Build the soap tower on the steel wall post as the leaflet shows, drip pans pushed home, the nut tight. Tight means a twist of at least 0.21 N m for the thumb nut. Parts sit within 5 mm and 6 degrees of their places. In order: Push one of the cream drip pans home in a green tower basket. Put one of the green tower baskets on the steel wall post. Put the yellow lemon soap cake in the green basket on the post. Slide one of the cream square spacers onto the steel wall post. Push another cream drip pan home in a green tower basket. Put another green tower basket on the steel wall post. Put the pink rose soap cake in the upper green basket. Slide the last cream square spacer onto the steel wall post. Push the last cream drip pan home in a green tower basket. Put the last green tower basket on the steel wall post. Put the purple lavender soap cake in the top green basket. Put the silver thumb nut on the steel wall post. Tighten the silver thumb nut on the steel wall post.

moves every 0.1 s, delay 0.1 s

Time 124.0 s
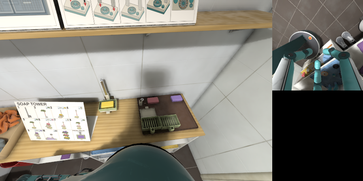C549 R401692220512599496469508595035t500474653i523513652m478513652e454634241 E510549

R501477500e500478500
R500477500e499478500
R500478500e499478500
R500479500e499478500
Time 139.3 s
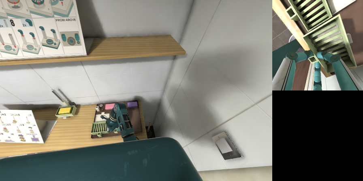C549 R462694319500600498581501559014t500480651i505503651m482510651e500640269 E583549

R500490489500509501500
R500486483500512501500
R498485478500510500500
R496487477500506500500
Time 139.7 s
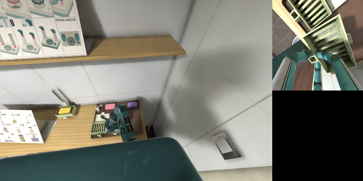C549 R462690314499600498587502549014t500480651i505503651m482510651e502643264 E583549

R497492484500502499500
R498497491
R499499497499499499500
hold
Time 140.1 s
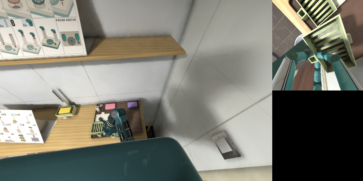C549 R461686307500600498589501545014t500480651i505503651m482510651e503645258 E583549

hold
hold
B498500500
B491500500
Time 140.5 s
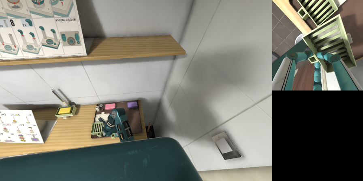C549 R461686307500600497589501545014t500480651i505503651m482510651e503645258 E583549

Rt500522488i475485479 B480500500
B469500500
B460500500
B452500500
